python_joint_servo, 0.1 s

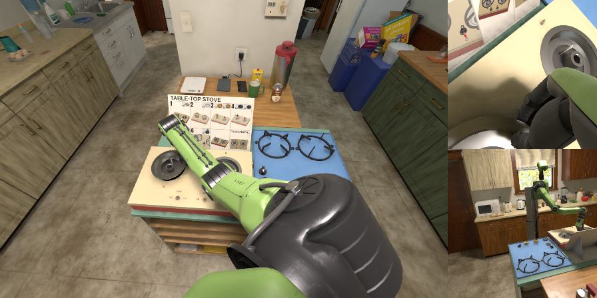R joints 37 10 60 -106 121, 577 -273 962, 23 36 -90, -58 -69 -43, 0, tips 15 39 123, 24 51 124, 6 52 124, -10 43 56. Torso joints 881. Base. Head -45 50. Camera 105 -55 1632, 46 -45 -77, -71 -71 0
arm.servo_j([0.651, 0.183, 1.041, -1.846, 2.114])
arm.gripper.move(0.000)
arm.move_thumb(0.015, 0.039, 0.123)
arm.move_index(0.024, 0.051, 0.124)
arm.move_middle(0.006, 0.052, 0.124)
arm.move_ring(-0.010, 0.043, 0.056)
torso.move(0.881)
base.move(0.000, 0.000, 0.000)
head.move(-0.783, 0.871)

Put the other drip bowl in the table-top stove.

arm.servo_j([0.652, 0.182, 1.026, -1.829, 2.115])
arm.move_thumb(0.018, 0.058, 0.115)
arm.move_index(0.022, 0.044, 0.121)
arm.move_middle(0.005, 0.044, 0.121)
